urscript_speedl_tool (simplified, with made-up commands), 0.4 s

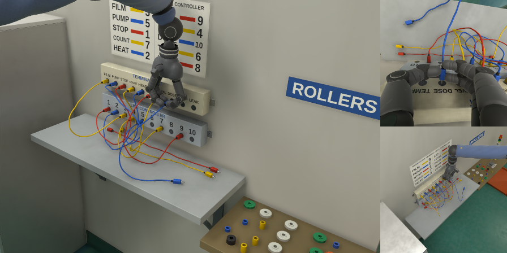R -63 487 1178, -5 99 9, -83 -9 55, 4, tips 0 -17 159, 15 6 160, -15 13 159. Base. Camera 697, 2 43 90, 100 -5 0

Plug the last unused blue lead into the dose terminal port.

speedl(in_tool([0.007, 0.003, 0.002, 0.00, 0.01, -0.02]), a=5)
rq_move(255)
set_thumb([0.000, 0.000, 0.000])
set_index([0.000, 0.000, 0.000])
set_middle([0.000, 0.000, 0.000])
set_base([0.000, 0.000, 0.000])
